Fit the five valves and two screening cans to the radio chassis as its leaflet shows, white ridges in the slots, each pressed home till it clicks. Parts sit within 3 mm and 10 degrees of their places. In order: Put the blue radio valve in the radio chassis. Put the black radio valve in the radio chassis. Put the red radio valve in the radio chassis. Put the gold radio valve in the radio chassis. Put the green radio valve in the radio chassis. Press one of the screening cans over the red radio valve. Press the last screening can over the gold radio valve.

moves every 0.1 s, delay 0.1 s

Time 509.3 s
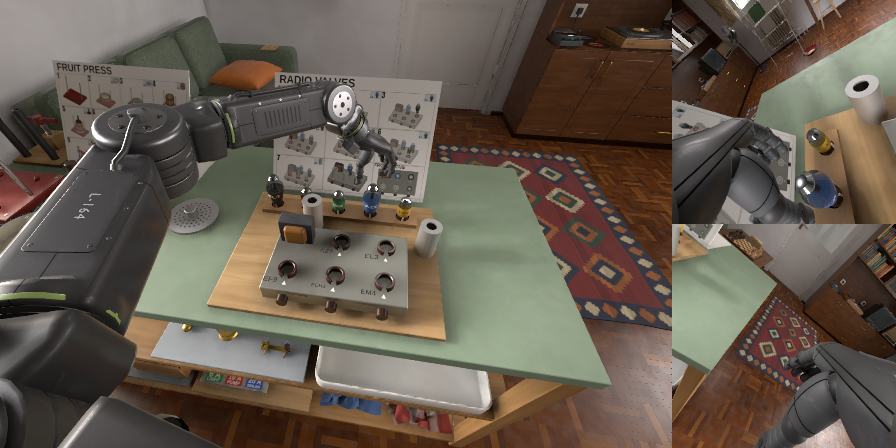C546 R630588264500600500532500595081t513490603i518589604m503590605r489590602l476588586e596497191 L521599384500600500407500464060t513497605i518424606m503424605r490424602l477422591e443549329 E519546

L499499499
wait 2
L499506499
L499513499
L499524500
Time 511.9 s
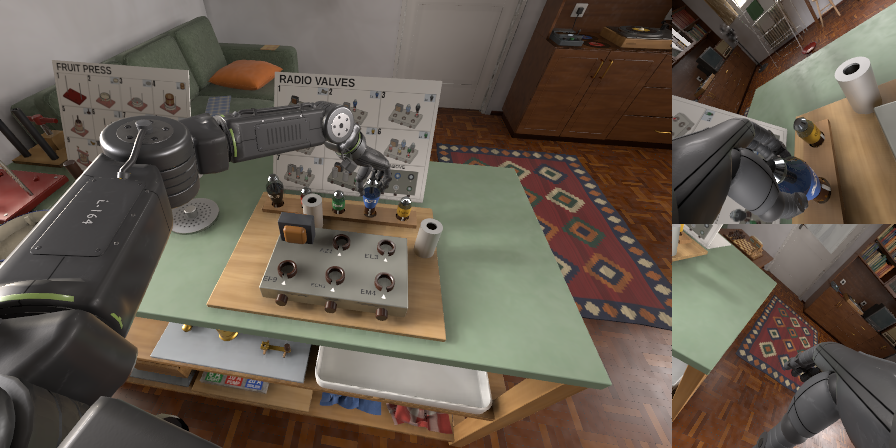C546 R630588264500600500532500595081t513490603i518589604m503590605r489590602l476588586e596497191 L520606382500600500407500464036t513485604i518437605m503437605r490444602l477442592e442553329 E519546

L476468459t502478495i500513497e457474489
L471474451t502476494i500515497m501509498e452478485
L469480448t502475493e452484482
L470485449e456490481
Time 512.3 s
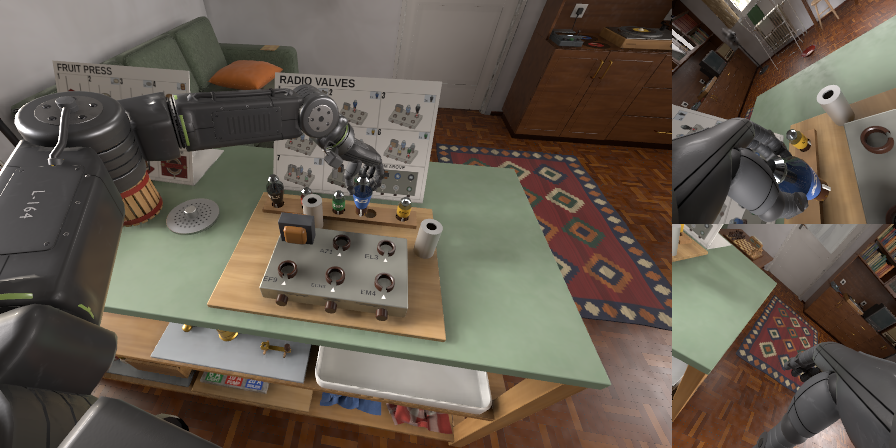C546 R630588264500600500532500595081t513490603i518589604m503590605r489590602l476588586e597497191 L513596369500600501407501464035t513485604i518437605m503437605r490444602l477442592e429545325 E519546

L473490454m500510497e462492481
L479496463
L485501474
L491502485
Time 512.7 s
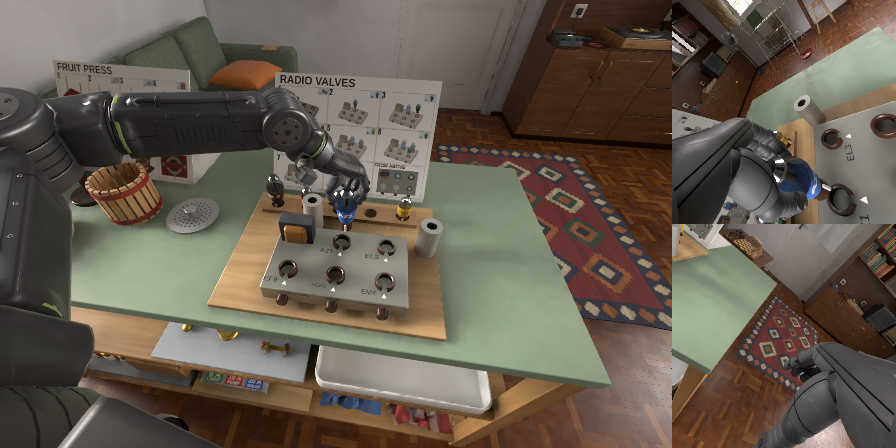C546 R630588264500600500532500595081t513490603i518589604m503590605r489590602l476588586e597497191 L504593355500600501407501464035t513485604i519436606m503437606r490444602l477442592e415541319 E519546

L496501493
Lt501483497i499512498m501508498
hold
hold
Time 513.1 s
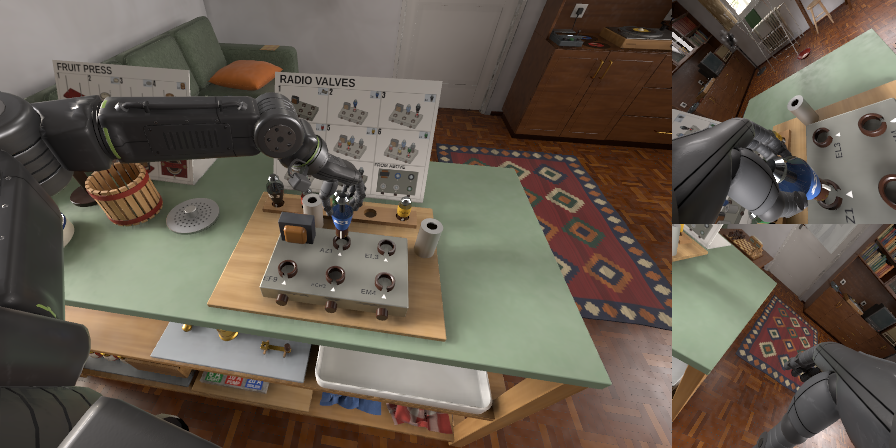C546 R630588264500600500532500595081t513490603i518589604m503590605r489590602l476588586e597497191 L503593352500600500407500464036t513485604i518437606m503437606r490444602l477442592e412542317 E519546

L499506499500501500500t502480495i499512497
L499512500t502478495
L499515500500501500500i499512497m500508497
L499515500
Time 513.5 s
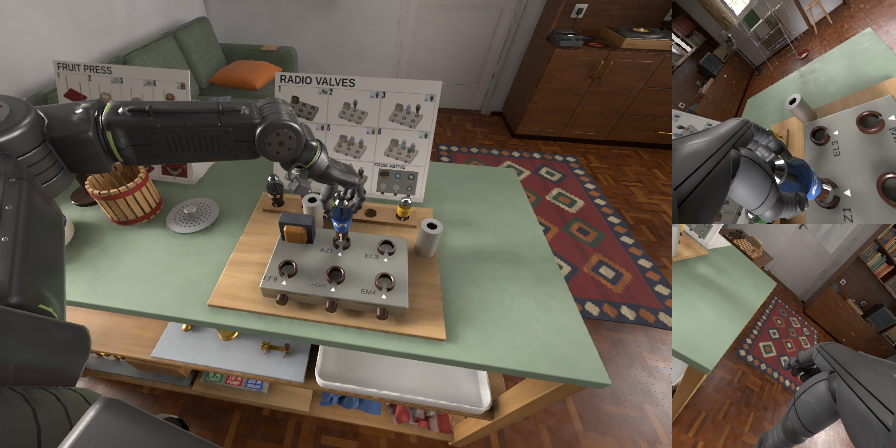C546 R630588264500600500532500595081t513490603i518589604m503590605r489590602l476588586e597497191 L503596352500600500406500465036t513486605i518437605m503438606r490444602l477442592e412542318 E519546

L499513499
L499513499
L500513499
L500514499t502477495i499513498m501508498
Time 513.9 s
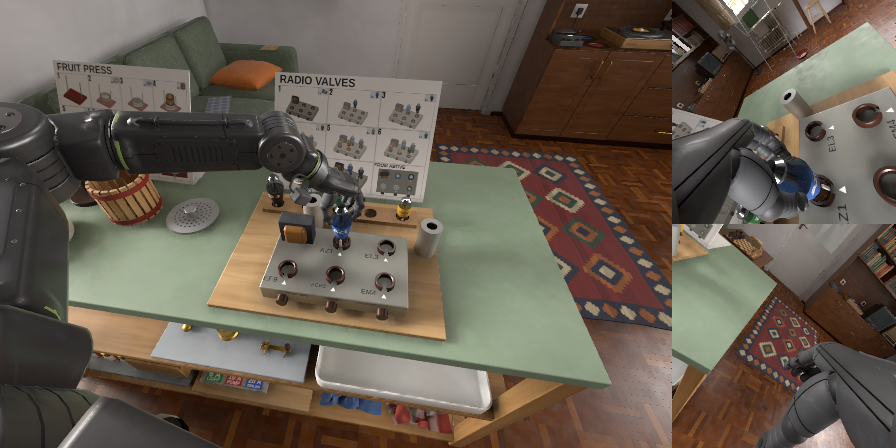C546 R630588264500600500532500595081t513490603i518589604m503590605r489590602l476588586e597497191 L503600352500600500406500465035t513486605i518437605m503438605r490444602l477442592e412545318 E519546

L499515499t502474493i499515497m501509498
L499517499t502471491i499516496m501510497
Lt502470491i499517496m501509498
hold
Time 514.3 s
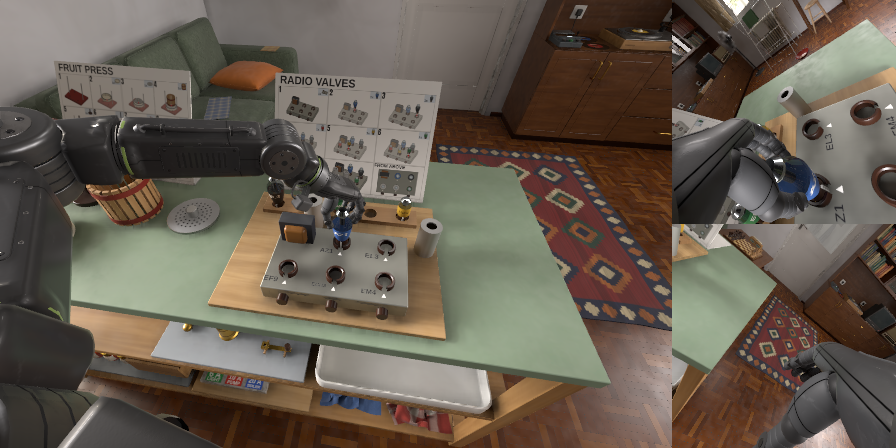C546 R630588265500600500532500595081t513490603i518589604m503590605r489590602l476588586e597497192 L503603353501600501406501465035t513485604i518437605m503438605r490444602l477442592e413546319 E519546

L498512499
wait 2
L498506500
L498501500
L499498500
L499495499
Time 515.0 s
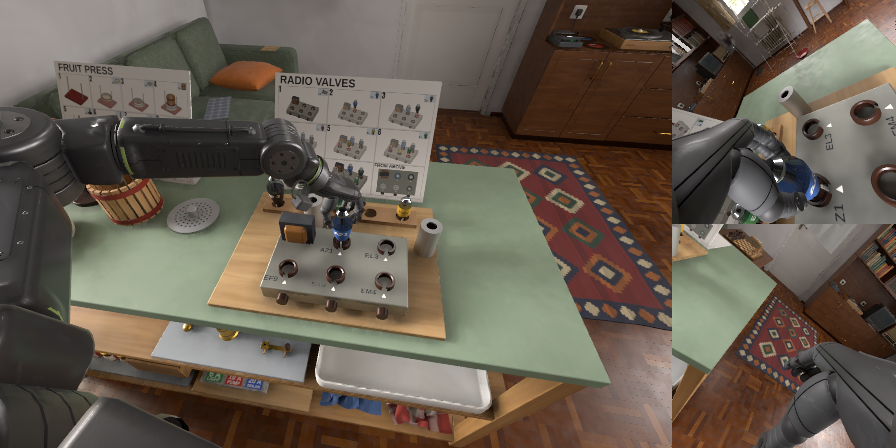C546 R630588265500600500532500595081t513490603i518589604m503590605r489590602l476588586e597497192 L503603353500600500406500465035t513485604i517437605m503437605r490444602l477442592e413546319 E519546

hold
L499496499t502474493i500516497m500509498e501495500
Lt502472492i500517496m500510497
Lt502471491i499518495m500511497
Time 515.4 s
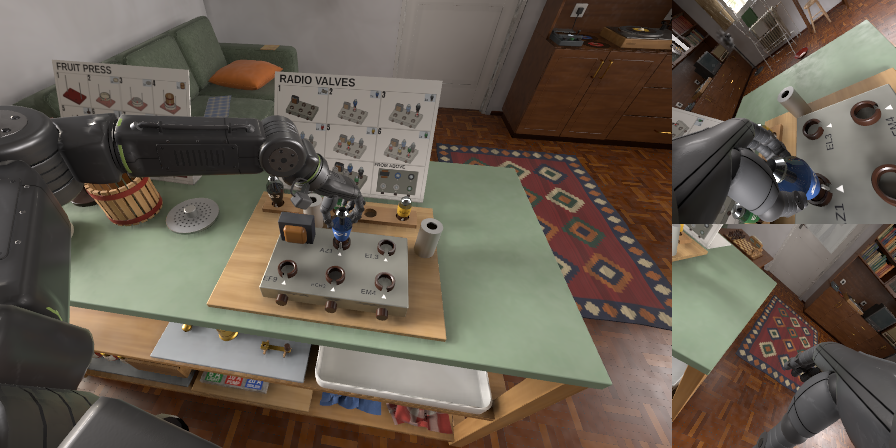C546 R630588264500600500532500595081t513490603i518589604m503590605r489590602l476588586e596497191 L503602352500600500406500465035t513484604i518436606m503437605r490444602l477442592e412545318 E519546

Lm501511497
hold
L499501499
L499504499t501478494i500514497m501508498
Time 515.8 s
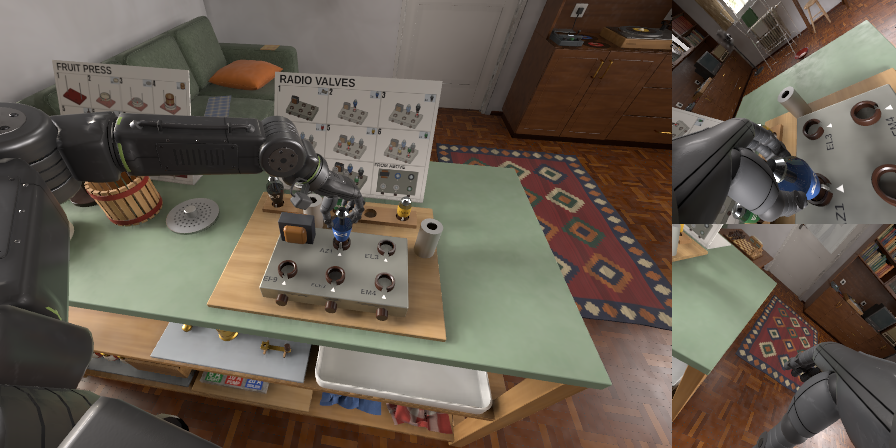C546 R630588264500600500532500595081t513490603i518589604m503590605r489590602l476588586e596497191 L503602352500600500406500465035t513484604i518436606m503437606r490444602l477442592e412545318 E519546

Lt500492499i500505500m500503500
Lt500501500i500499500m500499500r500499500
Lt500501500m500499500r500498500l500498500
L499502499t500501500i500498500m500498500r500497500l500497500
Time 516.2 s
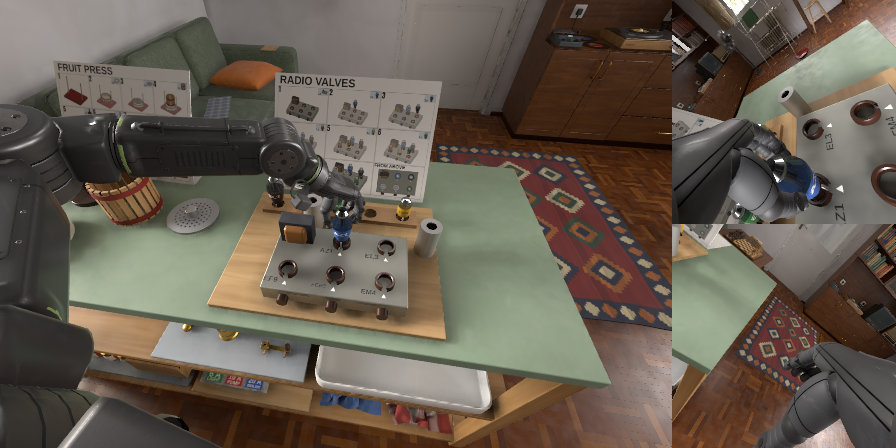C546 R630588265500600500532500595081t513490603i518589604m503590605r489590602l476588586e597497192 L503602352500600500406500465038t513486605i518435606m503436606r490443602l477442592e412545318 E519546

L499494499t500502500i500498500m500498500r500497500l500496500
L499484499t500506500i500495500m500494500r500493500l500492500
L498469500t500511500i500490500m500490500r500487500l500487500
L494459504r500486500l500488500
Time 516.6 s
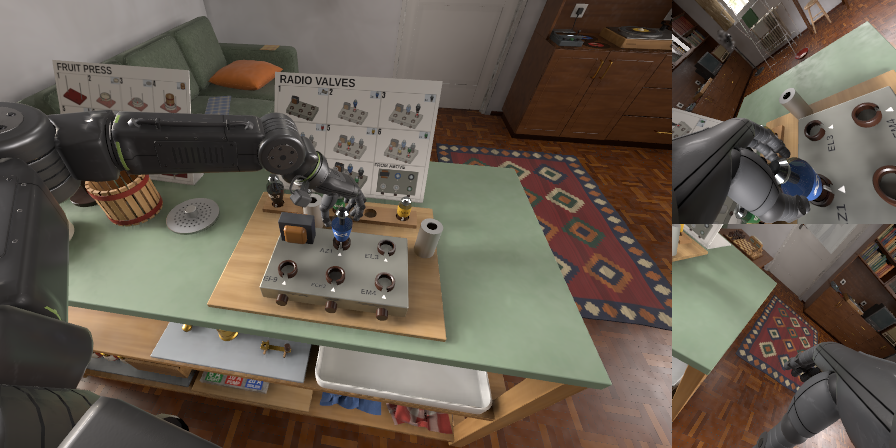C546 R630588264500600500532500595081t513490603i518589604m503590605r489590602l476588586e597497191 L503600352500600500406500465046t513490605i518431606m503431606r490438602l477435592e412544318 E519546

L482461516500501500500t500506500i500495500r500489500
L469471529500502500500t500501500
L459486539500503500500l500497499e490502494
L455498544r500499500e492507496
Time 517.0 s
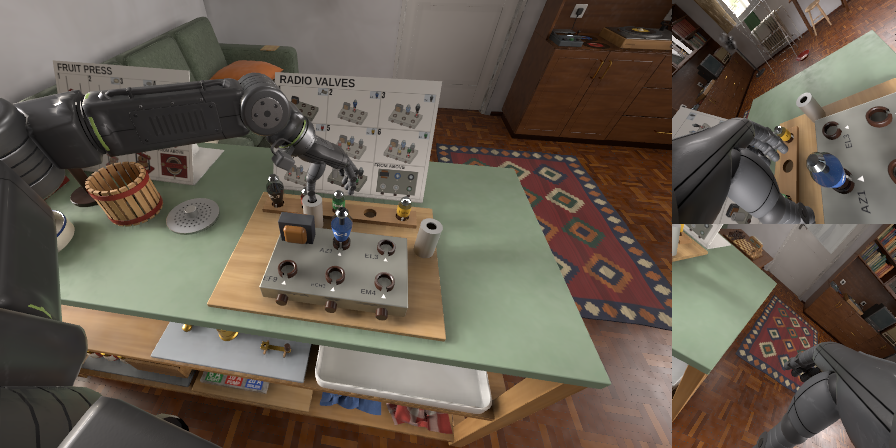C546 R630588265500600500532500595081t513490603i518589604m503590605r489590602l476588586e596497191 L496588359500600500406500466060t513497605i518424606m503424606r490425602l477425592e410542316 E519546

L453508545500502500500e496510499
L453512545500502500500e499512501
L453514544501503500500e504512505
L454516543e508510507
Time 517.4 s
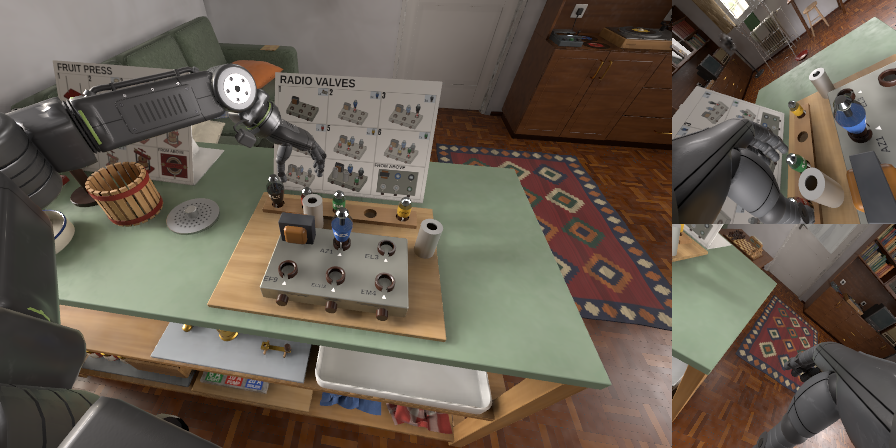C546 R630588264500600500532500595081t513490603i518589604m503590605r489590602l476588586e597497191 L480590375501600499405500469060t513497605i518424606m503424606r490424602l477423591e408545315 E519546

L457517540501502501500
L462517537501502501500
L471516528
L480514519
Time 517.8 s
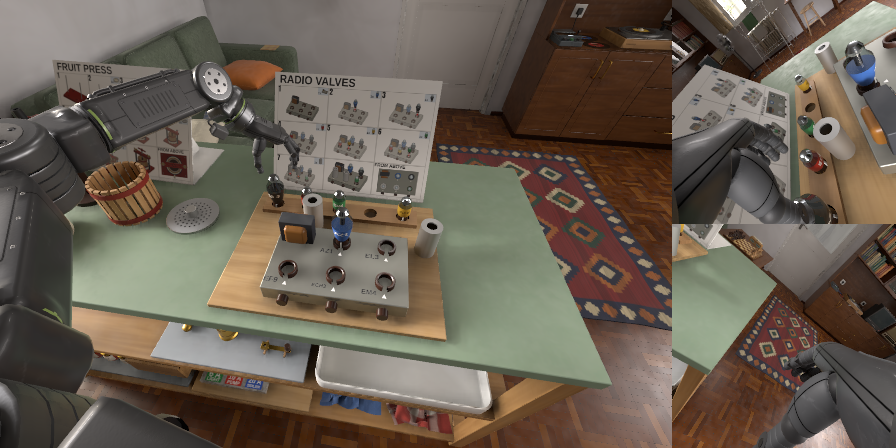C546 R630588264500600500532500595081t513490603i518589604m503590605r489590602l476588586e597497191 L466596389501600500404500472060t513497605i518424606m503424606r490424602l477423591e411549317 E519546

L489509510
hold
L499501500
hold
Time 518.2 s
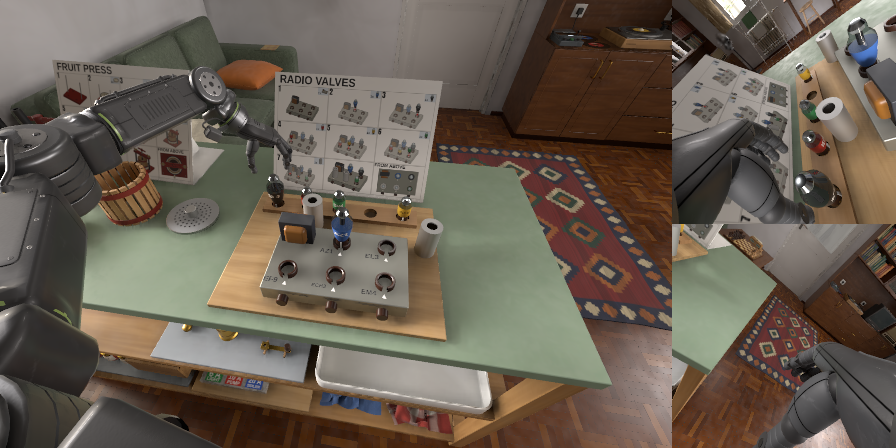C546 R630588264500600500532500595081t513490603i518589604m503590605r489590602l476588586e597497191 L462599393500600500404500472060t513497605i518424606m503424606r490424602l477423591e414551319 E519546

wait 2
L500506499
L501513499
L501524499
L500531499t500498500i500501500m501502500r500502500l500502501
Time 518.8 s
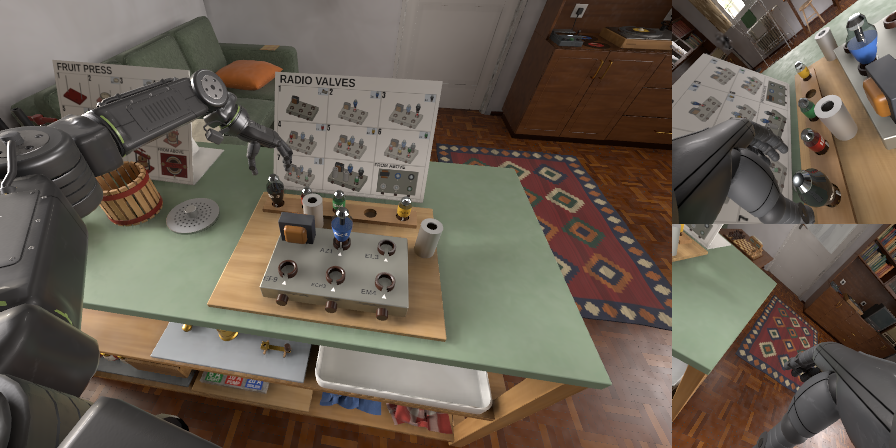C546 R630588264500600500532500595081t513490603i518589604m503590605r489590602l476588586e597497191 L462601393500600500404500472060t513497605i518424606m503424606r490424602l477423591e414552319 E519546

L499530499t500496500i500503500m501505500r500504500l500505501
L499524499t500496500r500505500
L500514499t500496500i500503500m500505500r500505500l500505500
L500506499t500496500i500503500m500505500r500505500l500504500
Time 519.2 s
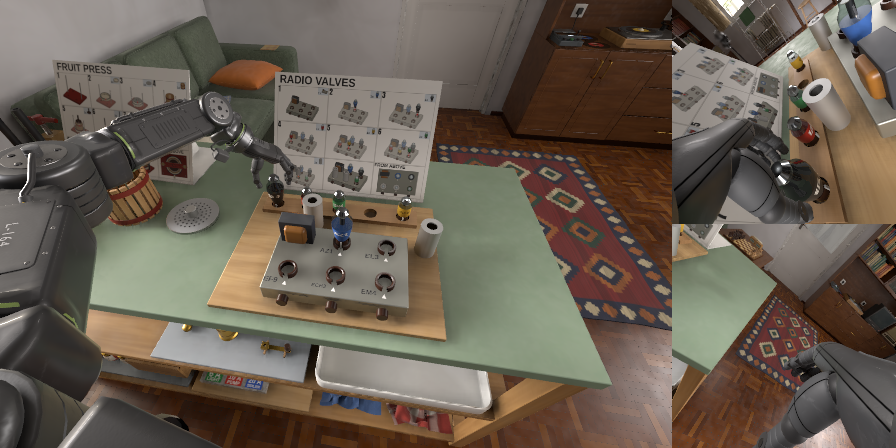C546 R630588264500600500532500595081t513490603i518589604m503590605r489590602l476588586e597497191 L462611393500600500404500472054t513494605i518426606m504428606r490428602l477427592e415557320 E519546

Lt500496500i500503500m500505500r500505500l500504500
Lt500496500i500503500m500506500r500505500l500504500
Lt500496500i500504500m500506500r500505500l500504500
Lt500496500i500504500m500506500r500505500l500504500
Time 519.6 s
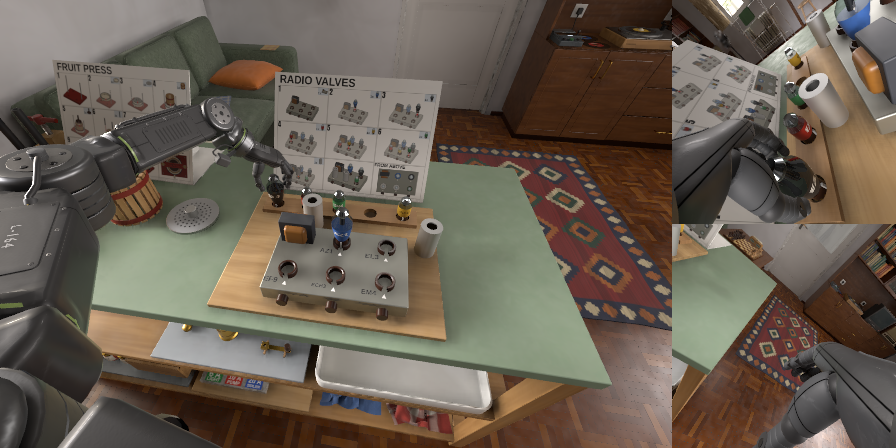C546 R630588264500600500532500595081t513490603i518589604m503590605r489590602l476588586e597497191 L462613393500600500404500472045t513490605i518430606m504434606r490434602l477432592e415558320 E519546

Lt500496500i500504500m500501500r500505500l500504500
Lt500501500i500505500r500505500l500504500
Li500506500r500506500l500504500
Li500506500m500501499r500506500l500504500
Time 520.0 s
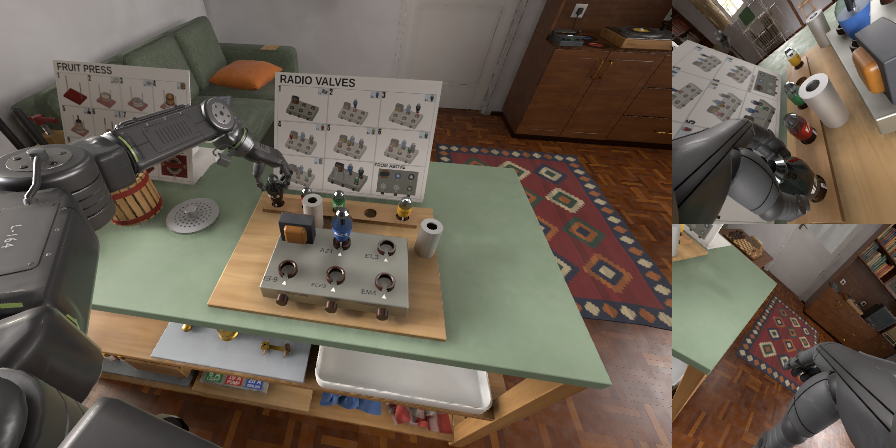C546 R630588264500600500532500595081t513490603i518589604m503590605r489590602l476588586e597497191 L462613393500600500404500472040t513488605i518435606m504436606r490440602l477437592e415558320 E519546

Lt500498499i500502499m500502499r500502500
Lt500488499i499504499m500504499
Lt501482497i499506498m500505499
L500498499t501482498i499508499
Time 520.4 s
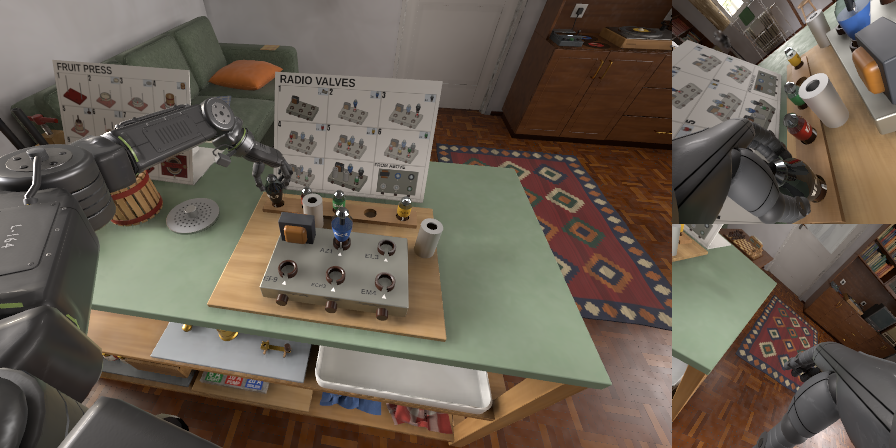C546 R630588264500600500532500595081t513490603i518589604m503590605r489590602l476588586e597497191 L462613393500600500404500472039t513489604i518438605m504437605r490444602l477441592e415558320 E519546

L500490499t501482496i500510498m500506498
L501480498t501483497e499489501
L506467495m500507498e497482499
L512457490
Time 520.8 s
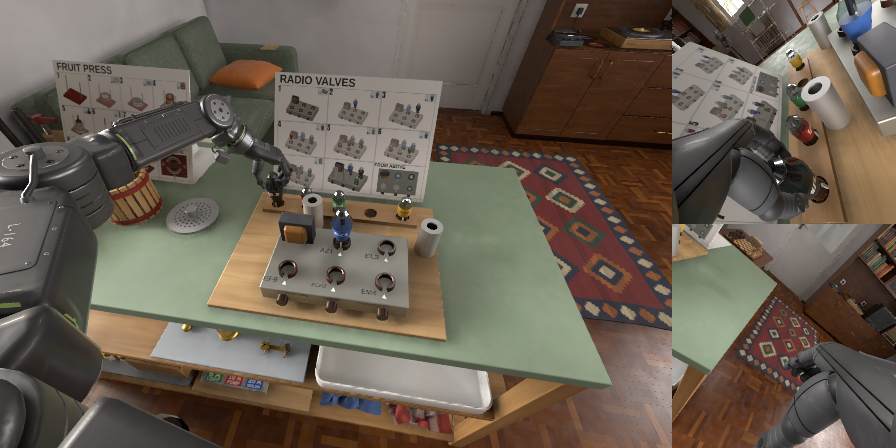C546 R630588264500600500532500595081t513490603i518589604m503590605r489590602l476588586e597497191 L462610393500600500404500472036t513486604i518437605m503437605r490443602l477441592e415556320 E519546

L524453481
L536455474t501481496i499512498
L545461468t501478495i499513497m501508498
L550466464t501476494i499514497m501509498e501481499
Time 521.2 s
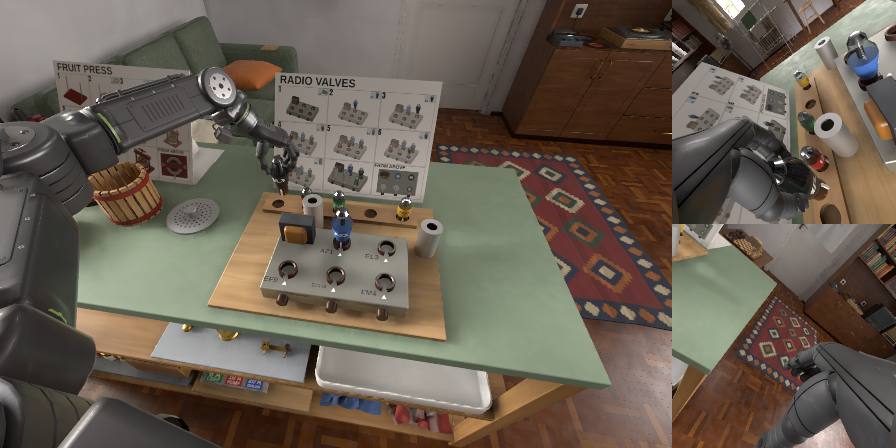C546 R630588264500600500532500595081t513490603i518589604m503590605r489590602l476588586e597497191 L470596388500600501404500472036t513486604i518437605m503437605r490443602l477441592e412549318 E519546

L552472462e505482501
L553475461e509483503
L554479461m500509497e514483505
L555482461e518484507
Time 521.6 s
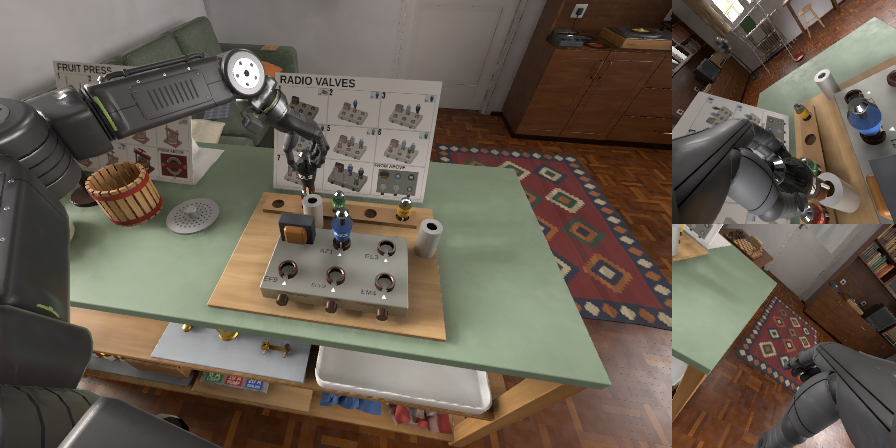C546 R630588264500600500532500595081t513490603i518589604m503590605r489590602l476588586e597497191 L487585375499600501404500472036t513486604i517437605m504437606r490443602l477441592e413543318 E519546

L555486460e522484508
L556490459e526484509
L556498460e529487510
L554507461e533491511
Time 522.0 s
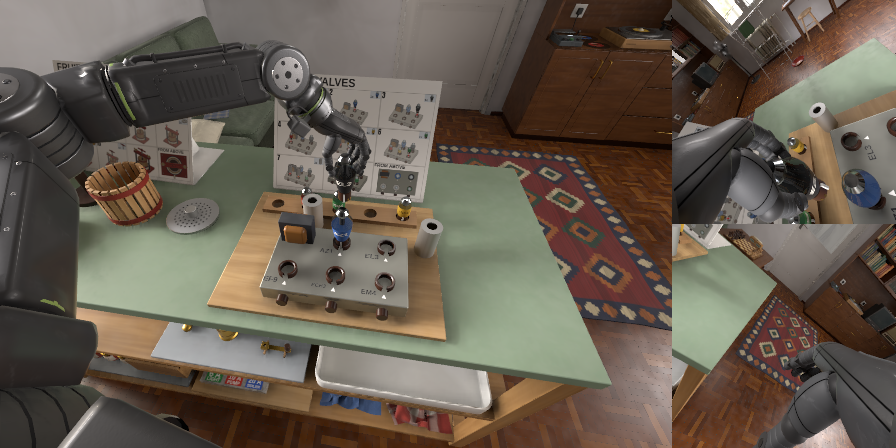C546 R630588264500600500532500595081t513490603i518589604m503590605r489590602l476588586e597497191 L507580362499600501404499472036t513486604i517437605m503437605r490443602l477441592e420537320 E519546

L545521467e529498510
L534533474e525504509
L520535484e516509507
L510530491e509510505
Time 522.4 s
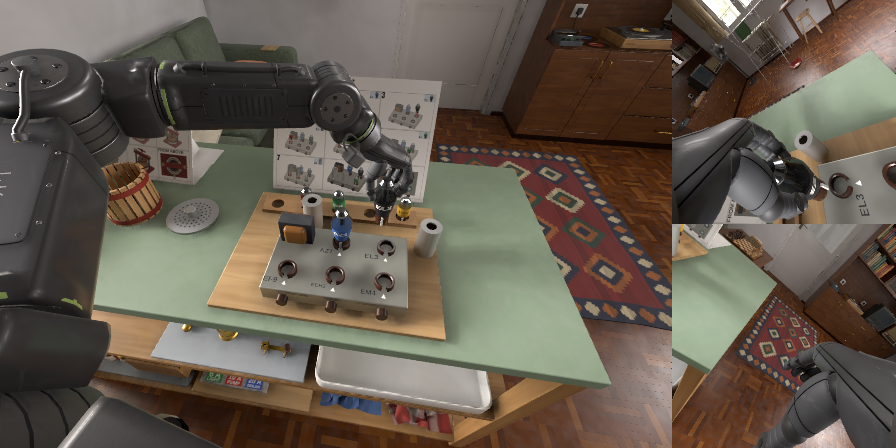C546 R630588264500600500532500595081t513490603i518589604m503590605r489590602l476588586e596497191 L523586350499600500404499472036t513486604i517437605m503437605r490443602l477441592e430535324 E519546

L503518496e504508503
Le501503501
L499502499
hold
